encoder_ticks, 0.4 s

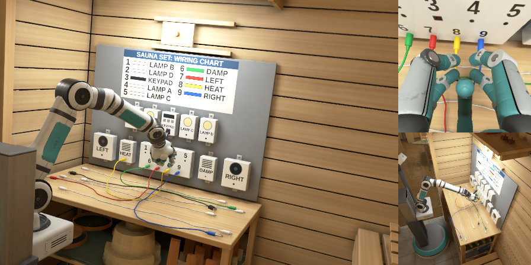R joints 19 18 97 33 28 96, 730 -161 136, 68 4 -74, -55 -64 -54, 25, tips 0 -24 147, 24 -8 147, 10 13 146, 13 -17 93, -15 -5 146. Torso joints 588. Base. Camera -893 -927 609, 92 35 -17, 37 -92 11
2264,2252,3156,2426,2371,3137,25,0,-24,147,24,-8,147,10,13,146,13,-17,93,-15,-5,146,588,0,0,2048

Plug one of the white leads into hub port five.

2204,2235,3149,2452,2460,3023,25,0,-25,147,24,-8,147,9,13,146,13,-17,94,-16,-6,146,588,0,0,2048
